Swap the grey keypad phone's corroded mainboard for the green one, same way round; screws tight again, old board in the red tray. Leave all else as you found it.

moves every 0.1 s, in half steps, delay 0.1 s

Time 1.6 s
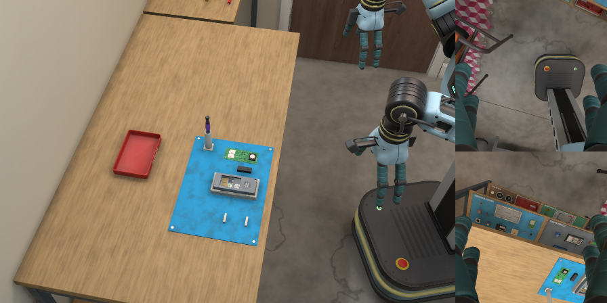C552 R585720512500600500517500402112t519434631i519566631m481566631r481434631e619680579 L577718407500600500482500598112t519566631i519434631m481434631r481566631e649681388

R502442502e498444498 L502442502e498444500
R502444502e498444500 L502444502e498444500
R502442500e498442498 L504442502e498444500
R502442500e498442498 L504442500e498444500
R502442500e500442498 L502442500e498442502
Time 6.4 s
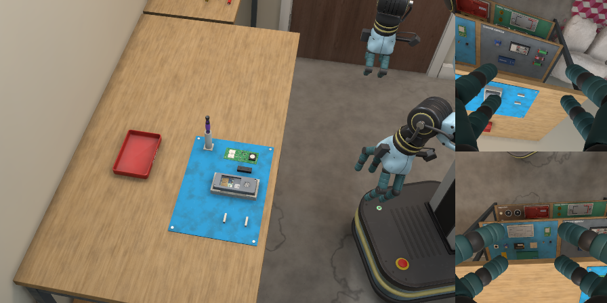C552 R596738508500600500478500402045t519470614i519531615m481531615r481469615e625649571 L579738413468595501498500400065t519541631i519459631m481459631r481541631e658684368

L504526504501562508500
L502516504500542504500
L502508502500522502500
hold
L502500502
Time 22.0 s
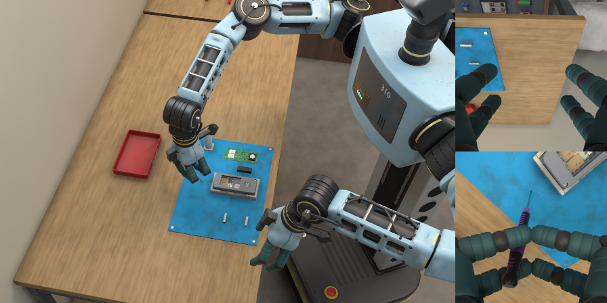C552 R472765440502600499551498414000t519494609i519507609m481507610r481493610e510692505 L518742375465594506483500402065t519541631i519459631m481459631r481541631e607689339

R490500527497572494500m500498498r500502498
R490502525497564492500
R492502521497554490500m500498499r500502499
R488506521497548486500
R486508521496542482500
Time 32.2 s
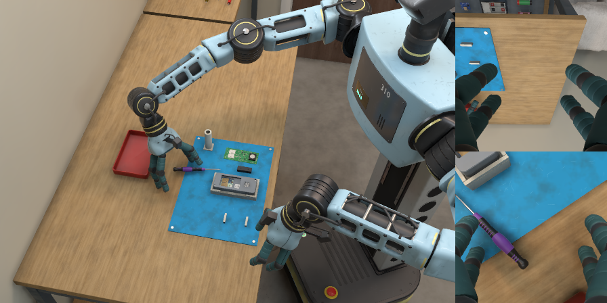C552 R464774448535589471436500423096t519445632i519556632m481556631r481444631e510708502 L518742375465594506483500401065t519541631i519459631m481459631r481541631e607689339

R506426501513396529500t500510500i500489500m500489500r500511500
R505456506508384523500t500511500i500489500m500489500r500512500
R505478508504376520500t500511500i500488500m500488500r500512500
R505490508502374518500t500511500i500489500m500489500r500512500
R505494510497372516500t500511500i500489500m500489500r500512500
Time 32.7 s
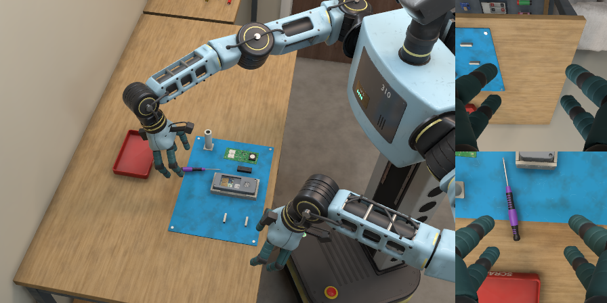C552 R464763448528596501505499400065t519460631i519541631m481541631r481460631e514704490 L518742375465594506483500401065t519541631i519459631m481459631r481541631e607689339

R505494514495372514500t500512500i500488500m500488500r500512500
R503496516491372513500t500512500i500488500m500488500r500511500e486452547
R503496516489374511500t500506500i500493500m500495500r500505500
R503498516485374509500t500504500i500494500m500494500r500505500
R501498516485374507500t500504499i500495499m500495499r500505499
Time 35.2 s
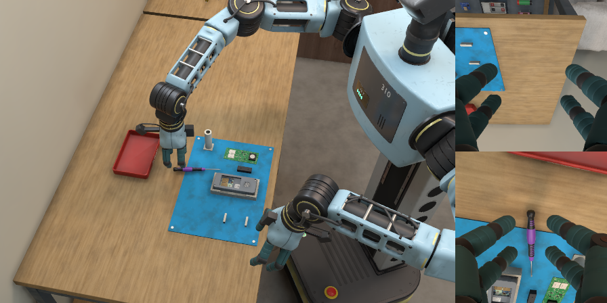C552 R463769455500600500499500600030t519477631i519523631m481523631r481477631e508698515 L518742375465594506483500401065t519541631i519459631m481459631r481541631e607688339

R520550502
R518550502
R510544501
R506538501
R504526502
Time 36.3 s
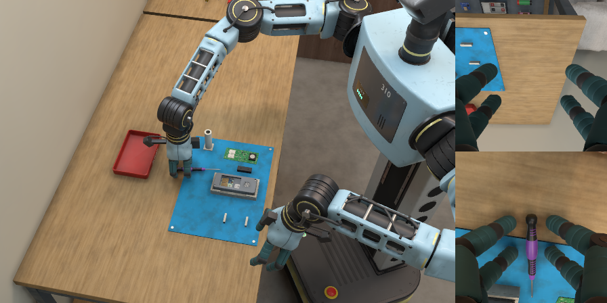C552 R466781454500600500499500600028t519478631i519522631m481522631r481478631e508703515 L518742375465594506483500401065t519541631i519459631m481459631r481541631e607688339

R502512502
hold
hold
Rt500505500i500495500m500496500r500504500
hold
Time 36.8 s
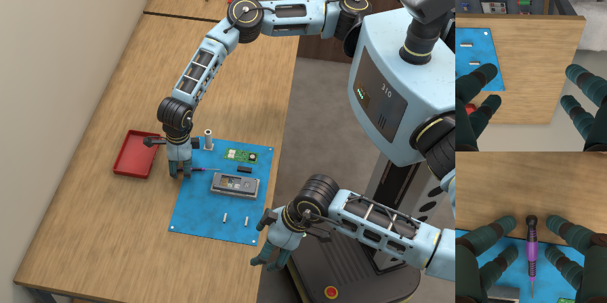C552 R466781454500600500499500600026t519479631i519521631m481523631r481478631e508703514 L518742375465594506483500401065t519541631i519459631m481459631r481541631e607688339

Rt500505500i500495500
Rt500505500i500495500
Rt500505500i500495500r500504500
Rt500505500i500495500
Rt500505500i500495500m500500501r500499500
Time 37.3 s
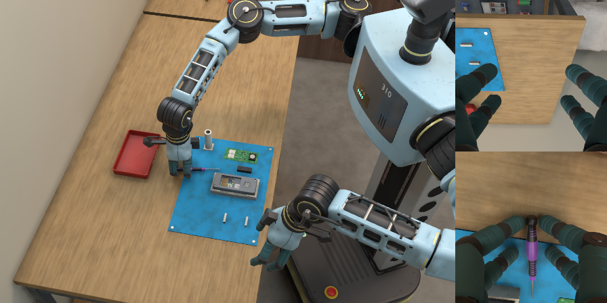C552 R466781454500600500499500600011t519487631i519514631m481523631r481478631e508703514 L518742375465594506483500401065t519541631i519459631m481459631r481541631e607688339

Rt500503499i500496499m500496499r500504499
Rt500508496i500487494m500486496r500513496
Rt500513493i500478489m500478492r500523492
Rt500515492i500476487m500475490r500524490
Rt500516493i500476487m500480493r500515494
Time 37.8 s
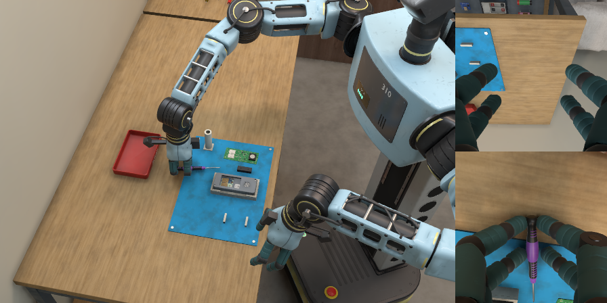C552 R466782455501600500499500600007t518489630i519512631m481514628r481490627e508703514 L518742375465594506483500402065t519541631i519459631m481459631r481541631e607688339

Ri500476488m500487496r500512495
Rt500515493
R500506500
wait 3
R502498500
R502492502500500500500
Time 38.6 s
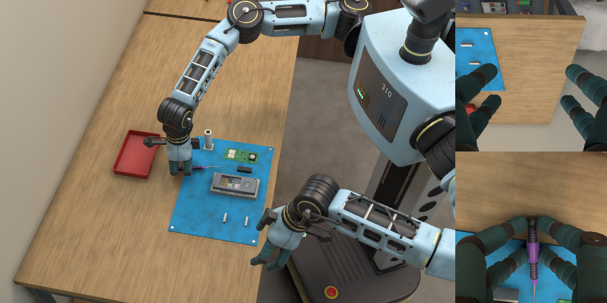C552 R466782455501600500499500600007t518490630i519512631m481514628r481490628e508703514 L518741375465594506483500401065t519541631i519459631m481459631r481541631e607688339

R502484502
R502476502i500475486
R504466502
R504460502
R502452502
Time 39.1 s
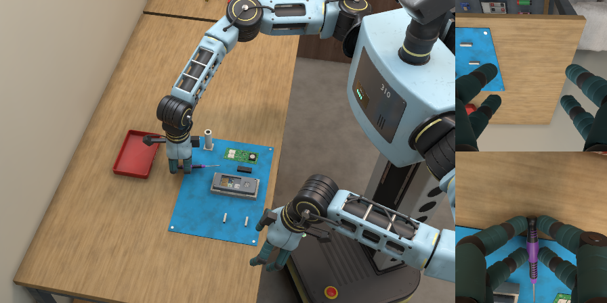C552 R466778455501600501499499600007t518490630i519512631m481514629r481490628e508701515 L518742375465594506483500401065t519541631i519459631m481459631r481541631e607689339

R500450502
R500460502
hold
hold
hold
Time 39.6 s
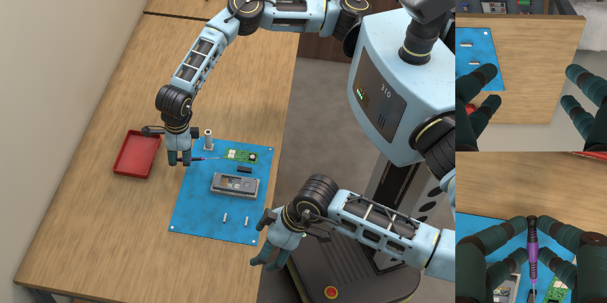C552 R466770455500600500499500600007t518490630i519512631m481514629r481490628e508698516 L518742375465594506483500401065t519541631i519459631m481459631r481541631e607688339

hold
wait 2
R502494502m500488496r500513494
R502486502
R502474504498506496500
R502462504493516493500
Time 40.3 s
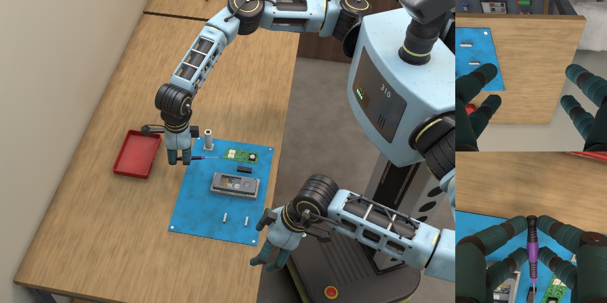C552 R466769455501600500499500600007t518490630i519512631m481514630r481490628e508697517 L518742375465594506483500401065t519541631i519459631m481459631r481541631e607688339

R503448508486540479500
R505438512481564468500
R505432516478584454500
R508432517477594448500e503498530
R510434521481598441500
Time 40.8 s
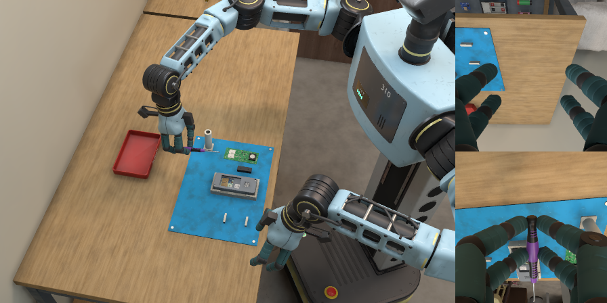C552 R467757456520597484542507591007t518490630i519512631m481514630r481490628e508696522 L518742375465594506483500402065t519541631i519459631m481459631r481541631e607689339

R514438525484598437500
R516442527488598433500
R517448529492598428500
R519454530493596424500
R521458530497592420500
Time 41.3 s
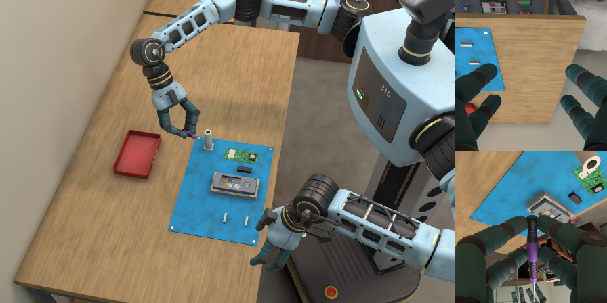C552 R470745460540580455588481544007t518490630i519512631m481514630r481490628e510697532 L518742375465594506483500402065t519541631i519459631m481459631r481541631e607689339

R523460532499588418500
R523464534500586414500
R525470534502584411500
R527476534504580407500e535510575
R527480534503576403500
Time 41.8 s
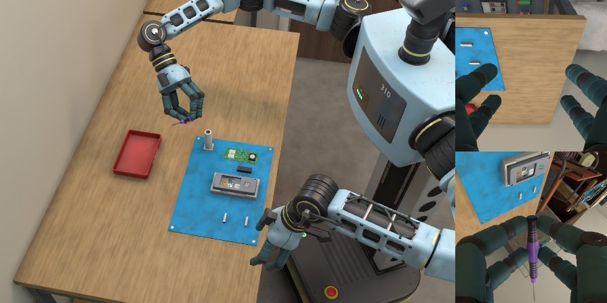C552 R475738466544555429572431492007t518490630i519512631m481514630r481490628e515700547 L518742375465594506483500402065t519541631i519459631m481459631r481541631e607689339

R527484532503574399500
R525488532501570398500
R527492530501566396500
R525496530501562394500
R527500528498558392500
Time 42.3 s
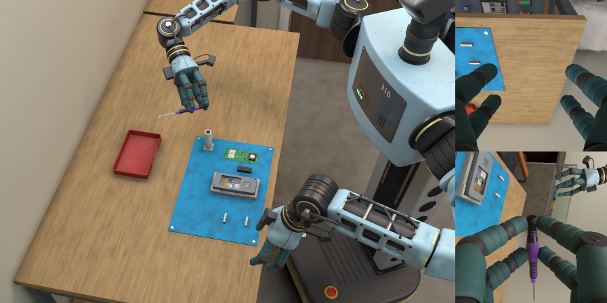C552 R479735471533528410501405470007t518490630i519512631m481514630r481490628e524703562 L518742375465594506483500402065t519541631i519459631m481459631r481541631e607689339

R524504526496556390500
R522506524494552388500
R520510520492550386500
R520512518488546387500
R517514515486544389500i500474486m500489496
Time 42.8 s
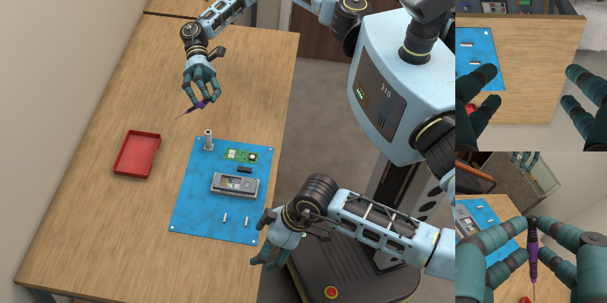C552 R483736476511507401425435487007t518490630i519512631m481514630r481490628e535706573 L518741375465594506483500402065t519541631i519459631m481459631r481541631e607689339

R515514513482538393500
R511510509484534405500
R509508505483526421500
R506504501487520443500
R504502502490512461500
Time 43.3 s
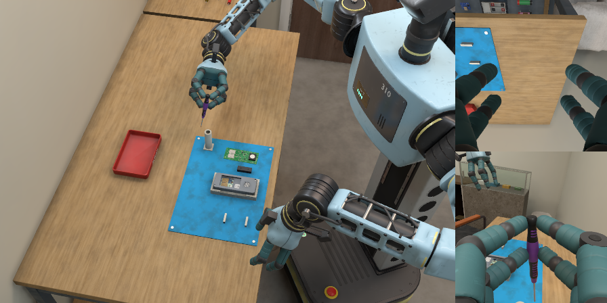C552 R484738477489497401401493511007t518490630i519512631m481514630r481490628e543708578 L518741375465594506483500401065t519541631i519459631m481459631r481541631e607689339

hold
R502500500497502490500
R504498500
hold
hold
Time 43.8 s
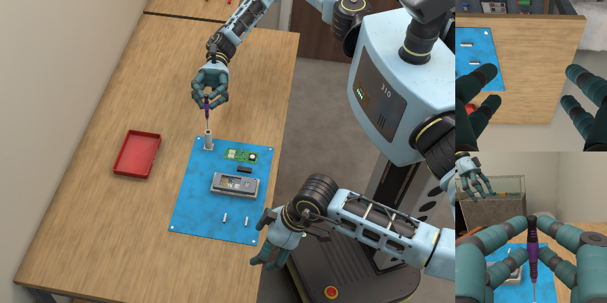C552 R484738477486496401401503514007t518490630i519512631m481514630r481490628e544708578 L518742375465594506483500401065t519541631i519459631m481459631r481541631e607689339

R502498500
hold
hold
R500498500
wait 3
R502510502502502500500
R502522504504502500500
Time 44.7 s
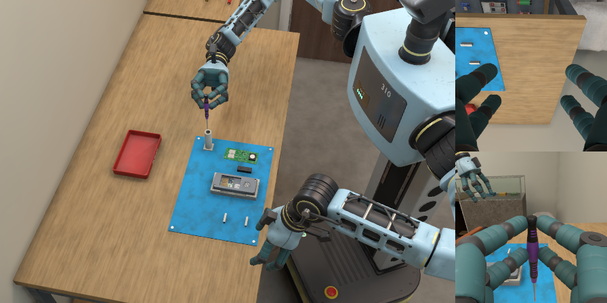C552 R484738477486496401401503514007t518490630i519512631m481514630r481490628e544708578 L518742375465594506483500401065t519541631i519459631m481459631r481541631e607689339

R502540504
R502552502
R502558500
R502556500i500474485m500490496r500513493e470508483
R502540500
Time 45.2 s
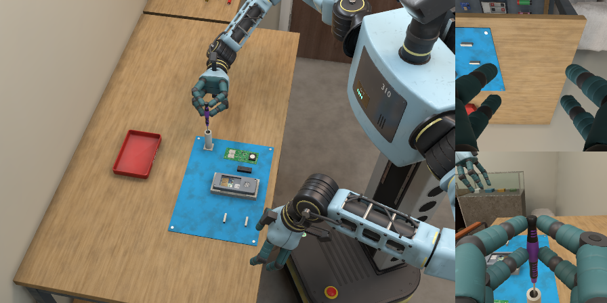C552 R484748478485497401401503515007t518490630i519512631m481514630r481490628e541710576 L518742375465594506483500401065t519541631i519459631m481459631r481541631e607689339

hold
hold
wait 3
R504498502
R506498501
R506500501
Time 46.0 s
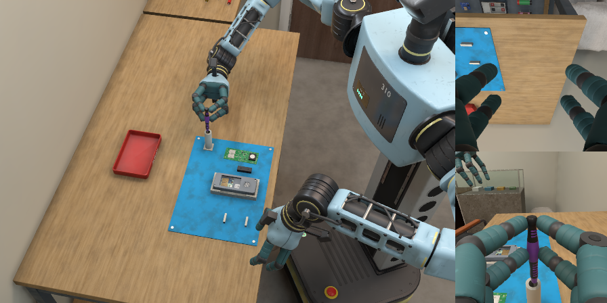C552 R484751478485497401401503515007t518490630i519512631m481514630r481490628e540710575 L518742375465594506483500401065t519541631i519459631m481459631r481541631e607689339

hold
R502504500
R502508500
R502512500
R502514500
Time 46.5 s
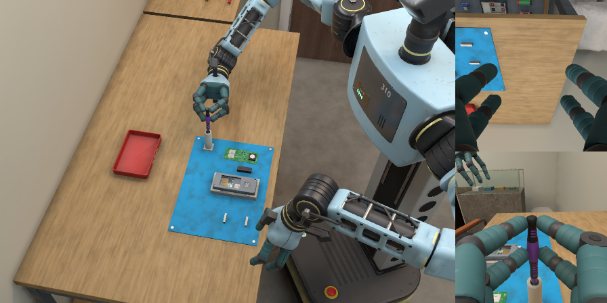C552 R484752478485497401401503515007t518490630i519512631m481514630r481490628e539710575 L518742375465594506483500401065t519541631i519459631m481459631r481541631e607689339

R502514500
R502516502
R502498500
hold
Ri500473484r499512494
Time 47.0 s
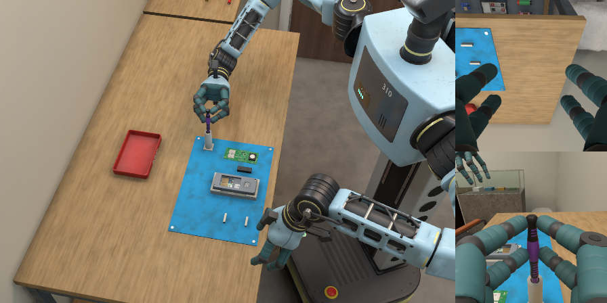C552 R485752478485497401401502515007t519490630i519512631m481515630r481491628e539710575 L518741375465594506483500401065t519541631i519459631m481459631r481541631e606689339

hold
hold
hold
hold
R502496502
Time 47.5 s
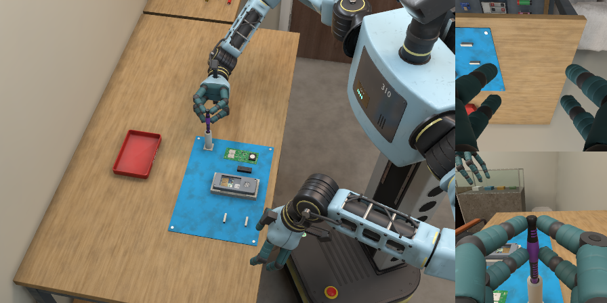C552 R484752478485497401401503515007t518490630i519512631m481514630r481490628e539710575 L518742375465594506483500401065t519541631i519459631m481459631r481541631e607689339

R502496500
hold
hold
R502500498
R502504500
R502508500
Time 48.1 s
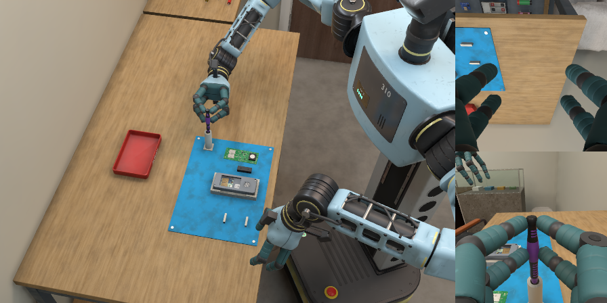C552 R484752478485497401401503515007t518490630i519512631m481514630r481490628e539710575 L518741375465594506483500401065t519541631i519459631m481459631r481541631e607689339

R502510500
R502514500
R502498500
R500498502
hold
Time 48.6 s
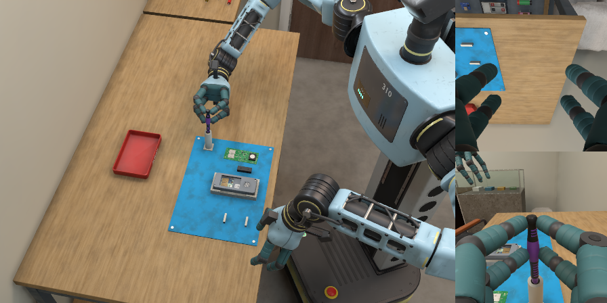C552 R484752478485497401401502515007t519490630i519512631m481514630r481491628e539710575 L518742375465594506483500401065t519541631i519459631m481459631r481541631e607689339

hold
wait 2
Rt500510496i500480490m500493498r500508497
Rt500503499i500494498m500498500r500502499
Rt500499500i500501500m500501500r500499500
Rt500497500i500503500m500503500r500497500
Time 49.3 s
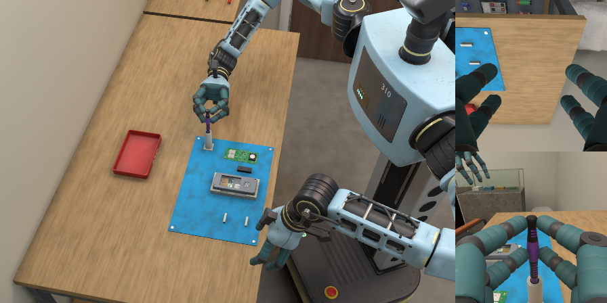C552 R484752478485497401401503515008t518489631i519513631m481515630r481489628e539710575 L518741375465594506483500401065t519541631i519459631m481459631r481541631e607689339

Rt500494500i500506500m500505500r500495500
Rt500488500i500509500m500510501r500488502
Rt500491500m500507501r500491502
Ri500504500m500503501r500494502
Rr500497501
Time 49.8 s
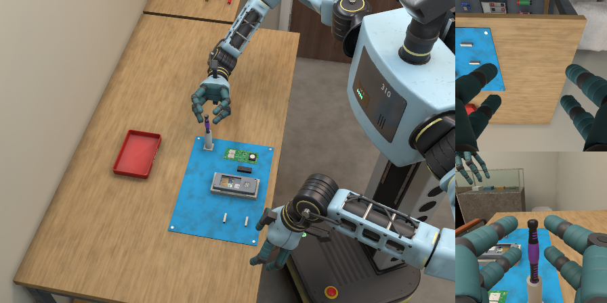C552 R484752478485497401401503515029t518477631i519522631m481524631r481479630e539710575 L518742375465594506483500401065t519541631i519459631m481459631r481541631e607689339

Rr500498501
hold
hold
Ri500501500
Rt500493502i500508502m500507502r500492502
Rt500479504i500522503m500522503r500478504
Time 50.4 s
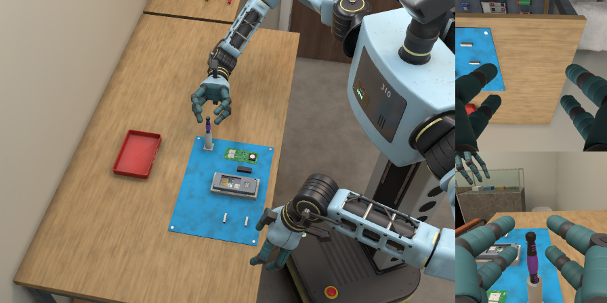C552 R484752478485497401401503515033t518475631i519524632m481524632r481476631e539710575 L518742375465594506483500401065t519541631i519459631m481459631r481541631e607689339

Rt500467502i500534501m500534501r500465501
Rt500468499i500535498m500535498r500465498
Rt500477497i500525497m500525497r500475497
Rt500488497r500487497
hold
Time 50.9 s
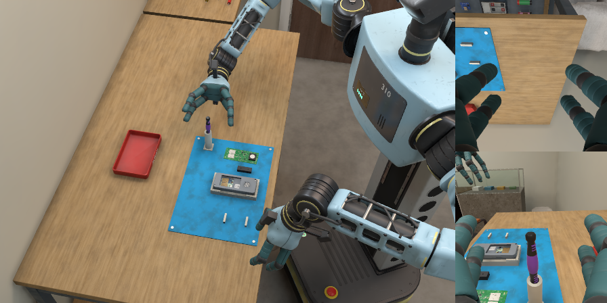C552 R484752478485497401401503515112t518435632i519564632m481564632r481436632e539710575 L518742375465594506483500401065t519541631i519459631m481459631r481541631e607689339

Ri500502499m500502499
R502498502t500507500i500494500m500494500r500506500
R505496508t500512500i500488500m500488500r500512500
R506494518t500512500r500512500
R507488532t500511499i500490499m500490499r500511499
R508480545t500511499i500490499m500490499r500511499
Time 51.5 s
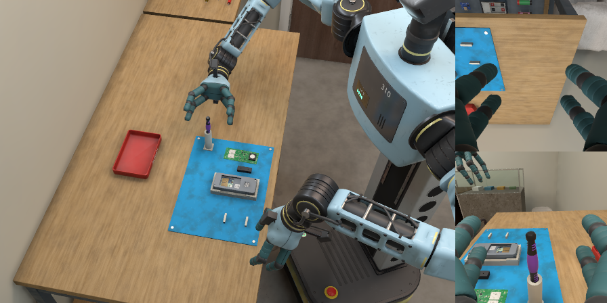C552 R485752479485497401401503515092t518446631i519555632m481555632r481446631e541710576 L518742375465594506483500402065t519541631i519459631m481459631r481541631e607689339

R507466558t500512493i500490498m500490498r500511495
R507456562500498500500t500514486i500489491m500489491r500513488
R507458556500494502500t500516483i500486485m500486485r500517482
R510468547501488506500t500513486i500484483m500484483r500515484
R514476539501478512500t500509491i500487487m500487487r500511489
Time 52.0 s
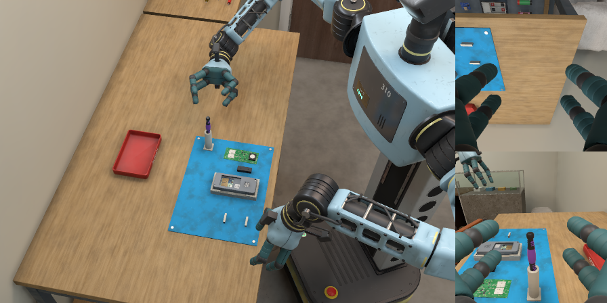C552 R486745490486498401401502514052t519469616i519537621m481537621r481467618e550708581 L518741375465594506483500401065t519541631i519459631m481459631r481541631e607689339

R517478533504468520500t500503497i500490491m500490491r500508494
R522480526506454528500t500503498i500493494m500493494r500502497
R528480520511442535500i500498497m500498497r500502498
R533482511516432543500t500502499i500498499m500498499r500502499
R537482505520428548500t500504498i500495498m500495498r500506497
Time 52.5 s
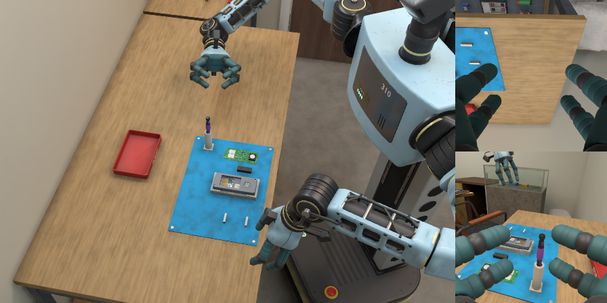C552 R490741496513502401402486487032t518476609i519524609m481524609r481475610e545707579 L518741375465594506483500401065t519541631i519459631m481459631r481541631e607689339

R538484499525426552500t500501499i500499499m500499499r500501499
R539484492529426554500t500500501
R541486486533428557500t500499501i500501501m500501501e449472466 Le498500500
R540486480538432561500r500499501
R540488476540436563500
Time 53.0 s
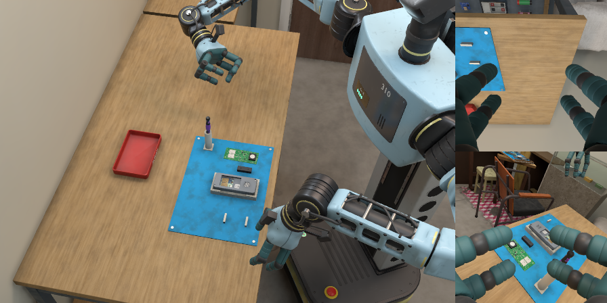C552 R498739496553531421431462439030t518477609i519523609m481523609r481477608e536704573 L518741375465594506483500401065t519541631i519459631m481459631r481541631e607689339

R538490473542440567500
R537492467544444568500
R535494463544448570500
R535496461547452572500
R530500459545458574500
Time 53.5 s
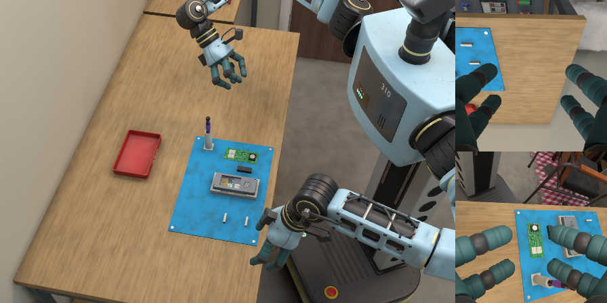C552 R506739491552575459481464409029t518477609i519523609m481523609r481477609e530697568 L518742375465594506483500401065t519541631i519459631m481459631r481541631e607689339

R529502459543464574500
R525504460538468571500
R519506466532476561500e476452458
R515508471525482552500e478460460
R510510481517488539500
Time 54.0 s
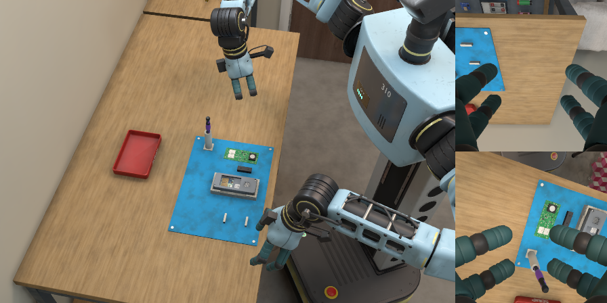C552 R510740484515599493515491402029t518477609i519523609m481523609r481477609e525688560 L518742375465594506483500401065t519541631i519459631m481459631r481541631e607689339

R509512487512492525500
hold
hold
hold
hold
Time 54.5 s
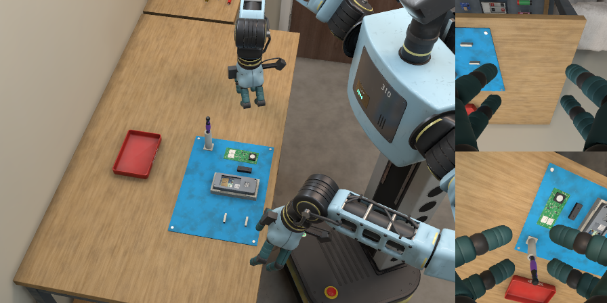C552 R511742481500600500520500402029t518477609i519523609m481523609r481477609e523686557 L518742375465594506483500401065t519541631i519459631m481459631r481541631e607689339

hold
hold
R502500502
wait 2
R486518499502500502500i500499500m500499500r500501500
R467540495504500504500t500503499i500495498m500495498r500505498
R445566487507500505500t500502500i500498500m500498500r500503500
R428582482509500505500t500504498i500495497m500495497r500505497
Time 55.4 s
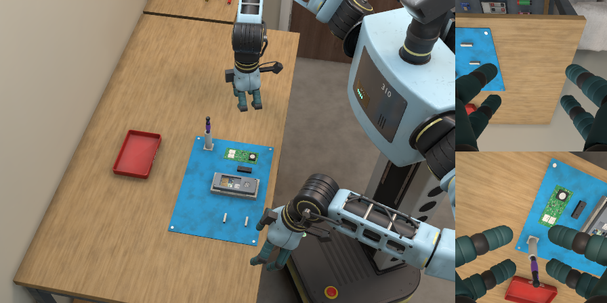C552 R506747481500600502520502402025t518479609i519520609m481520609r481480608e521687555 L518741375465594506483500401065t519541631i519459631m481459631r481541631e607689339

R418588481509500507500t500500501i500501501m500501501r500500501
R416584481507500507500t500500501i500501501m500501501
R418574483t500499501
R420562485t500501499i500500501m500500501r500500501e474522452
R431548488t500503498i500495498m500495498r500505498e481516462
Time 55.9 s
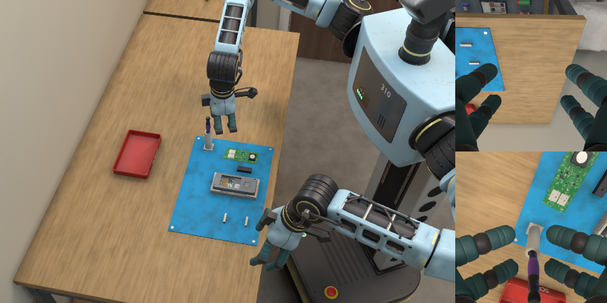C552 R490763477497600507520507402024t518480609i519520609m481520609r481480609e514692544 L518742375465594506483500401065t519541631i519459631m481459631r481541631e607689339

R441536491t500503500i500497500m500497500r500503500
R453522492t500504498i500493496m500493496r500506496
R461514493t500499500i500500501m500500501r500500501
R476506496t500500501i500501501m500501501
Rt500499502
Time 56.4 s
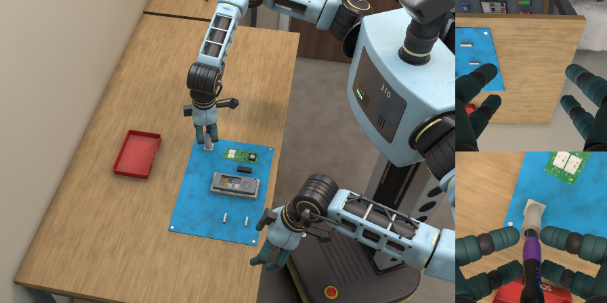C552 R480769475497600506520507402018t518482608i519516608m481516608r481484608e512694539 L518742375465594506483500401065t519541631i519459631m481459631r481541631e607689339

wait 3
R500498500
hold
hold
R502500500
hold
hold
Rt500505500i500495500m500495500r500505500
hold
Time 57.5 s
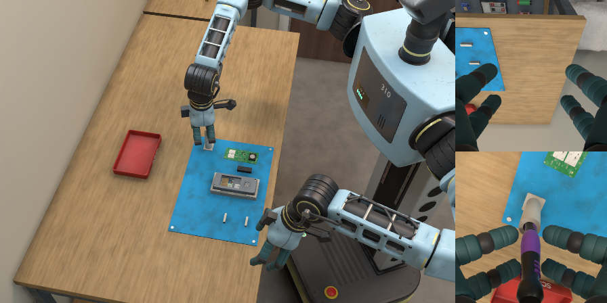C552 R479769475496600506520507402018t518482609i519517609m481517609r481483609e512694539 L518742375465594506483500401065t519541631i519459631m481459631r481541631e607689339

Rt500505500i500495500m500495500r500505500
Rt500505500i500495500m500495500r500505500
Rt500501500i500495500m500495500r500505500
Ri500500499m500495500r500505500
Rt500499499i500501499m500495500r500505500
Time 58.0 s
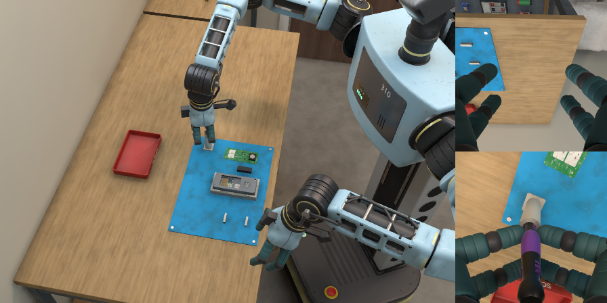C552 R479769475496600506520507402007t518488610i519511610m481509609r481491609e512694539 L518742375465594506483500401065t519541631i519459631m481459631r481541631e607689339

Rt500502498i500498498m500500499r500501499
Rt500503498i500495498m500499498r500501498
hold
hold
hold
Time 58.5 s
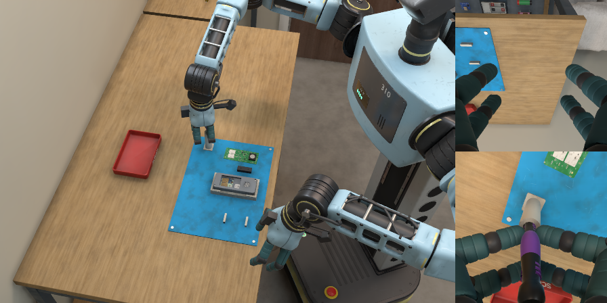C552 R479769475496600506520507402006t518488609i519511609m481507608r481493608e512694539 L518742375465594506483500401065t519541631i519459631m481459631r481541631e607689339

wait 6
R502478502492500497500t500502500i500497499
R502456504485500493500i500498499
R502428504485500493500m500500501r500499500
R502412502490498495500t500501499
R505406493496486496500
R508410479500470498500
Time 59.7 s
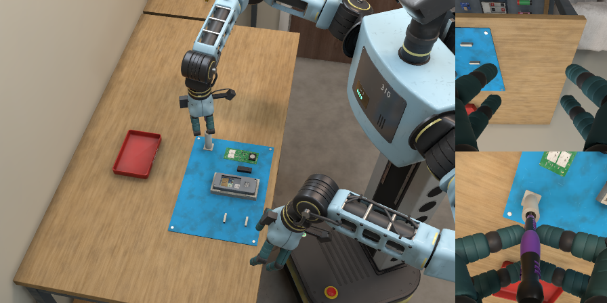C552 R479758475499600499520499402007t519488610i519511610m481507609r481492608e514691543 L518741375465594506483500402065t519541631i519459631m481459631r481541631e607689339

R515436461500436500500
R519466442500404500500e486486451
R526492429500382500500
R527504425500372500500
R529512425500368500500
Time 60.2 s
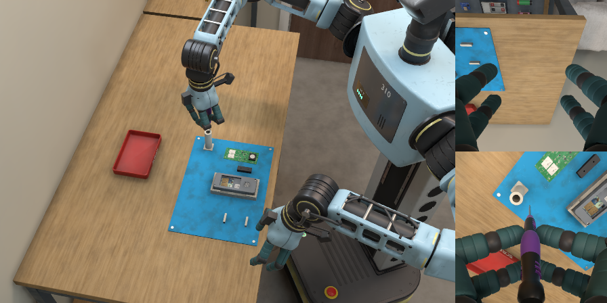C552 R482748465500600499568499427007t519488609i519511610m481507609r481492608e512688535 L518742375465594506483500401065t519541631i519459631m481459631r481541631e607689339

R530516429500366500500
R530522433498366500500
R531524437498366500500
R531530441498366500500
R531532443498366500500e493516446
